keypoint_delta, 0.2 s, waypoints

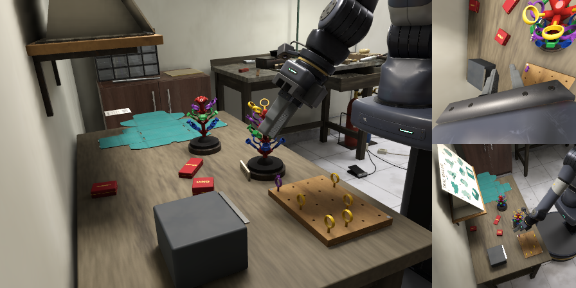R 89 203 582, -58 81 -7, 52 44 73, 27. Base. Camera 1151, -2 36 93, 100 6 0

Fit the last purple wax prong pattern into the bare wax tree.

R515523498509499478476485497 B500500500
